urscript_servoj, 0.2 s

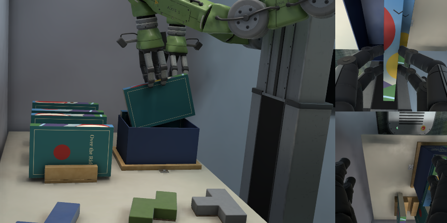R joints -4 -68 48 131 122 145 33, 201 -190 205, 0 0 -100, -4 100 0, 126, tips 18 -74 147, 18 74 147, -18 74 147, -18 -74 147. L joints -40 -37 93 51 118 160 -119, 303 -30 224, -22 1 -98, -1 -100 -1, 17, tips 18 17 145, 18 -17 146, -18 -18 146, -18 16 146. Torso joints 827. Camera 617 1116 372, -29 -94 -19, -96 28 9
servoj([-0.0612, -1.1819, 0.8457, 2.2809, 2.1302, 2.5364, 0.5843]) # right
rq_move(0) # right
set_thumb([0.018, -0.074, 0.147]) # right
set_index([0.018, 0.074, 0.147]) # right
set_middle([-0.018, 0.074, 0.147]) # right
set_ring([-0.018, -0.074, 0.147]) # right
servoj([-0.6918, -0.6448, 1.6208, 0.8929, 2.0527, 2.7987, -2.0702]) # left
rq_move(220) # left
set_thumb([0.018, 0.017, 0.145]) # left
set_index([0.018, -0.017, 0.146]) # left
set_middle([-0.018, -0.018, 0.146]) # left
set_ring([-0.018, 0.016, 0.146]) # left
set_torso([0.827])

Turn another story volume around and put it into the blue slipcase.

servoj([-0.0635, -1.1795, 0.8396, 2.2828, 2.1343, 2.5305, 0.5912]) # right
servoj([-0.7786, -0.7596, 1.6006, 1.1336, 1.9919, 2.7525, -1.9688]) # left
rq_move(250) # left
set_thumb([0.018, -0.009, 0.132]) # left
set_index([0.018, 0.021, 0.124]) # left
set_middle([-0.018, 0.019, 0.124]) # left
set_ring([-0.018, -0.023, 0.123]) # left
